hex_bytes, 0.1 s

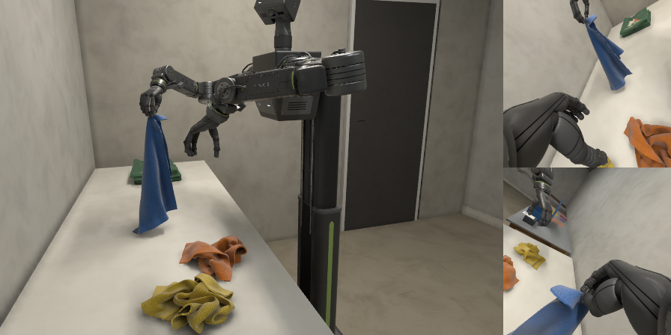R -371 114 1321, -5 97 -25, -22 -25 -94, 0, tips 13 40 101, 17 53 106, 3 53 105, -11 46 103, -23 47 92. L -139 200 993, 0 100 0, 92 0 -39, 61, tips 12 -3 105, 18 -77 105, 3 -76 105, -11 -77 103, -23 -78 91. Base. Camera 1372, 0 24 97, 100 2 0

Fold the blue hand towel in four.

800800800800800800FFF8008008008008008008008008008008008008008008008008008008008008003C38008008008008008008008008008008008008008008007C9685803
